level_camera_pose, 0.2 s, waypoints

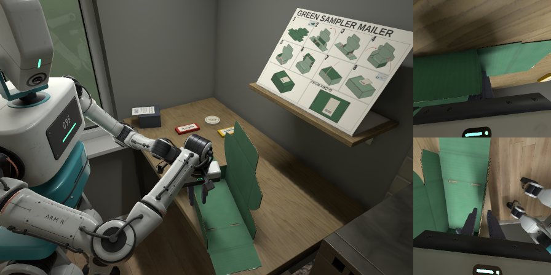R -16 688 646, -1 98 20, -97 4 -22, 30. L 35 755 831, 72 67 18, -24 0 97, 2. Base. Camera 775, 1 56 83, 100 -2 0
R496672411499598520403504478030 L509689458572567518476500597002 B500500500

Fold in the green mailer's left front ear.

R497663404497597523401500485000 L509689458572567517477500597000
